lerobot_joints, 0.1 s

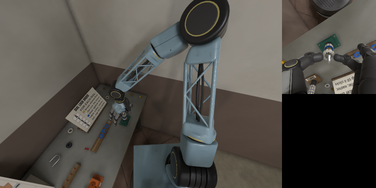R joints 7 34 57 129 -46 41 -43, 426 315 104, -1 0 -100, -60 80 0, 27, tips 0 -28 158, 30 94 176, 0 23 160, -30 95 176. Torso joints 453. Base. Camera 17 200 820, 64 -3 -76, -4 -100 0
{"j1.pos": 6.9, "j2.pos": 34.2, "j3.pos": 57.0, "j4.pos": 129.3, "j5.pos": -45.7, "j6.pos": 40.8, "j7.pos": -43.5, "grip.pos": 18, "thumb_x.pos": 0.0, "thumb_y.pos": -27.8, "thumb_z.pos": 158.2, "index_x.pos": 30.3, "index_y.pos": 94.1, "index_z.pos": 176.3, "middle_x.pos": 0.0, "middle_y.pos": 22.9, "middle_z.pos": 160.0, "ring_x.pos": -30.3, "ring_y.pos": 95.4, "ring_z.pos": 175.9, "t1.pos": 452.9, "forward.pos": 0.0, "left.pos": 0.0, "turn_left.pos": 0.0}

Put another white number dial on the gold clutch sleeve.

{"j1.pos": 5.4, "j2.pos": 34.7, "j3.pos": 55.2, "j4.pos": 129.9, "j5.pos": -47.7, "j6.pos": 38.7, "j7.pos": -41.7, "grip.pos": 8, "thumb_x.pos": 0.0, "thumb_y.pos": -22.4, "thumb_z.pos": 155.9, "index_x.pos": 30.3, "index_y.pos": 94.8, "index_z.pos": 176.2, "middle_x.pos": 0.0, "middle_y.pos": 15.1, "middle_z.pos": 156.7, "ring_x.pos": -30.3, "ring_y.pos": 95.3, "ring_z.pos": 175.9, "t1.pos": 452.8, "forward.pos": 0.0, "left.pos": 0.0, "turn_left.pos": 0.0}
